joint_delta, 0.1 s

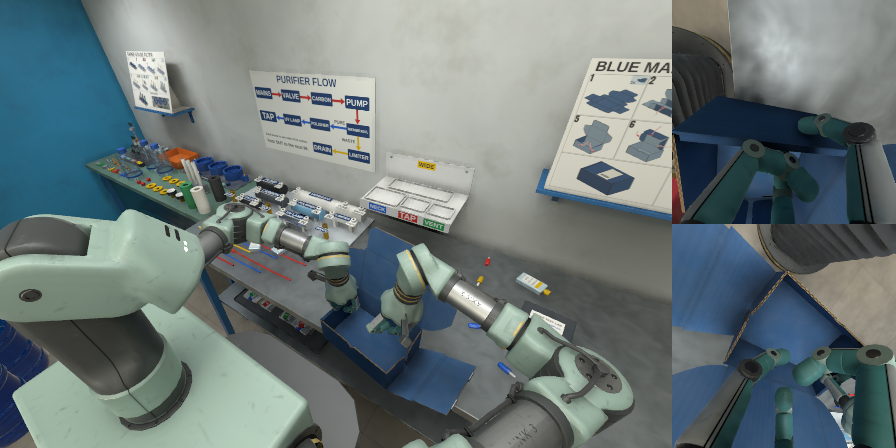R joints 76 32 -78 114 -129 105 138, 432 -68 129, -2 21 -98, 2 98 21, 9, tips 0 0 147, 16 9 108, -16 9 108. L joints 80 28 -97 109 -141 98 90, 471 96 56, 14 1 -99, 80 58 12, 18, tips 0 26 141, -20 9 91, -1 -3 142. Torso joints 395. Base. Camera 22 -254 784, 63 50 -59, 57 -82 -8

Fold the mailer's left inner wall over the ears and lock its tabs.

R500499500498501500498501t500500500i500500501m500499500 L484503491503474487517498t500485495i501498502m516502489 B500500500
